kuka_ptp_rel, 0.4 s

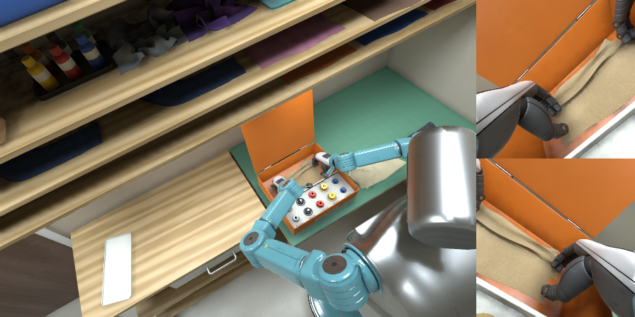R joints 51 28 -83 91 13 -63 86, 501 -99 29, 4 10 -99, 100 -10 3, 39, tips 15 20 124, 21 74 126, 4 74 125. L joints 53 28 -83 90 19 -65 75, 499 113 29, -3 1 -100, -100 1 3, 27, tips 15 -26 124, 21 -68 126, 4 -67 125. Torso joints 367. Base. Camera 26 399 1178, 54 -15 -83, -48 -86 -16

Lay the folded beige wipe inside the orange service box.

R: PTP_REL {A1 -0.21, A2 -0.23, A3 -0.08, A4 -0.25, A5 -0.29, A6 0.07, A7 0.17}
R: GRIP(39.3)
L: PTP_REL {A1 -0.23, A2 -0.17, A3 -0.04, A4 -0.54, A5 -0.21, A6 0.43, A7 0.01}
